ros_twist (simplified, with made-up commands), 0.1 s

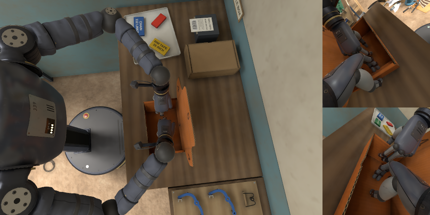R 495 -50 17, 1 -1 -100, 17 99 -1, 31, tips 12 20 124, 23 65 124, 6 67 125, -11 42 57, -22 42 52. L 491 71 47, 0 27 -96, -1 96 27, 26, tips 16 -29 123, 24 -70 125, 6 -70 124, -10 -41 60, -22 -41 54. Base. Camera 474 -149 902, 3 23 -97, 99 -12 0

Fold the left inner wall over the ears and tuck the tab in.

right_twist: {linear: {x: 0.000, y: 0.000, z: 0.000}, angular: {x: 0.00, y: 0.00, z: 0.00}}
right_gripper: {position: 0.016}
right_thumb: {thumb_x: -0.005, thumb_y: -0.010, thumb_z: 0.005}
right_index: {index_x: 0.000, index_y: 0.000, index_z: 0.000}
right_middle: {middle_x: 0.000, middle_y: 0.000, middle_z: 0.000}
right_ring: {ring_x: 0.002, ring_y: -0.006, ring_z: 0.016}
right_little: {little_x: 0.000, little_y: -0.001, little_z: 0.011}
left_twist: {linear: {x: 0.000, y: 0.000, z: 0.000}, angular: {x: 0.00, y: 0.00, z: 0.00}}
left_gripper: {position: 0.021}
left_thumb: {thumb_x: 0.001, thumb_y: -0.011, thumb_z: 0.000}
left_index: {index_x: 0.000, index_y: 0.000, index_z: 0.000}
left_middle: {middle_x: 0.000, middle_y: 0.000, middle_z: 0.000}
left_ring: {ring_x: 0.000, ring_y: 0.000, ring_z: 0.000}
left_little: {little_x: 0.000, little_y: 0.000, little_z: 0.000}
cmd_vel: {linear: {x: 0.000, y: 0.000}, angular: {z: 0.00}}
